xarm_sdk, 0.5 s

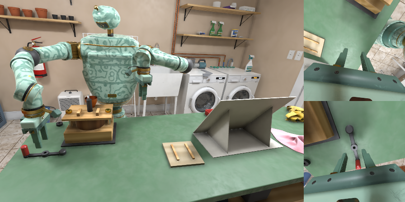R 616 -246 75, 0 0 -100, 100 1 0, 44. L 430 177 195, 0 0 -100, -97 -24 0, 40. Base. Camera 1195 81 493, -90 18 -39, 17 98 6
right.set_servo_cartesian([616.0, -246.1, 74.9, -179.9, 0.0, 90.4])
right.set_gripper_position(343)
left.set_servo_cartesian([429.9, 176.9, 194.7, -179.8, 0.1, -76.1])
left.set_gripper_position(313)
base.move(0.0, 0.0, 0.0)

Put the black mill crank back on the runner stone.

right.set_servo_cartesian([615.2, -245.8, 64.8, -180.0, 0.4, 90.4])
left.set_servo_cartesian([430.0, 176.9, 194.6, -179.8, 0.1, -76.0])
base.move(0.0, 0.1, 0.0)
